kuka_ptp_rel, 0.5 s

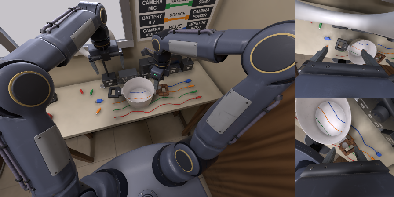R joints -8 13 0 104 -22 68 156, 412 -217 932, 0 0 -100, 67 -74 0, 60. L joints -38 43 -11 59 -10 88 30, 514 -5 1004, 0 0 -100, 0 -100 0, 110. Torso joints 408. Camera 39 -24 1409, 52 -18 -83, -33 -94 0

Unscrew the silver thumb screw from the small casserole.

R: PTP_REL {A1 0.83, A2 2.23, A3 -0.92, A4 2.93, A5 -0.88, A6 -5.39, A7 0.52}
R: GRIP(36.0)
